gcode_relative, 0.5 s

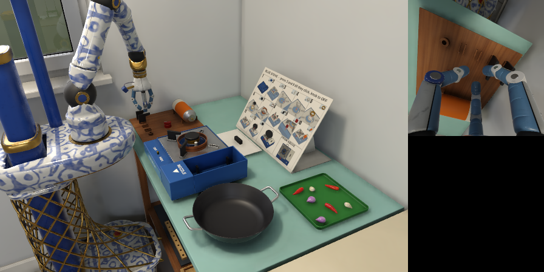R 320 206 109, -1 -2 -100, 9 100 -2, 27, tips 0 -22 147, 19 11 147, -19 11 147. Base. Camera 54 -1198 738, 32 81 -50, 92 -39 -5

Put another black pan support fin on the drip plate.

G91 G1 X-6.3 Y39.3 Z-17.7 A0.4 B-0.7 C5.6 S27.8
